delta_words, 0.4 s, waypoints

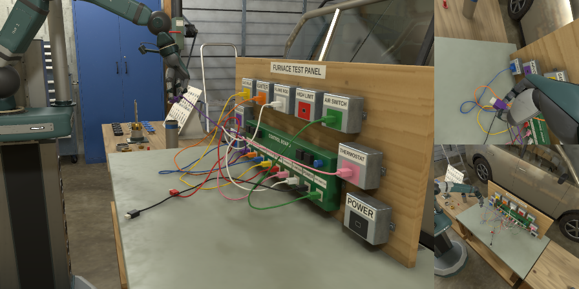R -135 150 1230, -9 89 -45, 68 39 62, 5, tips 17 32 124, 17 60 126, 7 45 62. Base. Camera 395, 0 24 97, 100 0 0

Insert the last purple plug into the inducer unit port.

R right 0 tipaway 0 close 5t502514496i502485495m500500500 B493500500
